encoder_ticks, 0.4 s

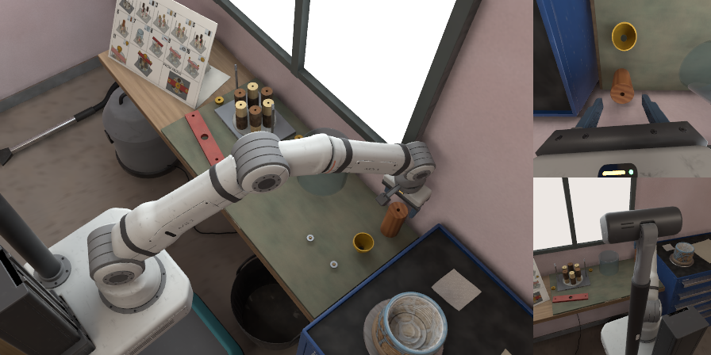R joints 26 49 65 4 59 -30, 699 -300 169, 13 0 -99, -4 100 0, 70. Torso joints 529. Base. Camera 8 -555 1285, 36 41 -84, 75 -66 0
2347,2608,2793,2097,2714,1702,70,529,0,0,2048

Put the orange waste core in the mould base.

2345,2637,2799,2098,2680,1701,70,529,0,0,2048
